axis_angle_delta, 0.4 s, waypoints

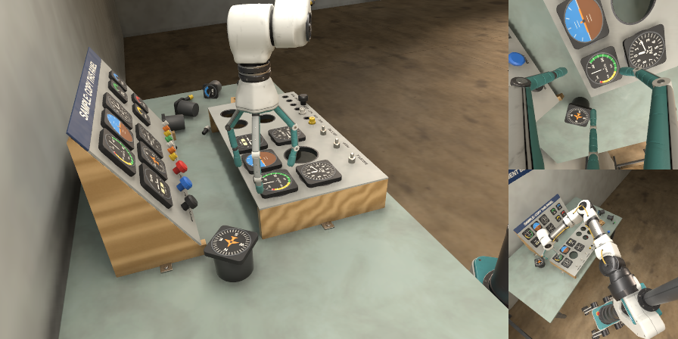R 315 -659 943, 0 0 -100, 30 95 0, 117, tips 0 -65 199, 56 32 200, -56 32 200. Base. Camera 988 -411 1392, -79 -31 -53, -32 94 -8

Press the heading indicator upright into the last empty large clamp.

position: 13.4 -2.2 -1.9; rotation: -0.01 0.00 -1.00 30.0; gripper: 11.7; index: 0.0 0.0 0.0; middle: 0.0 0.1 0.0
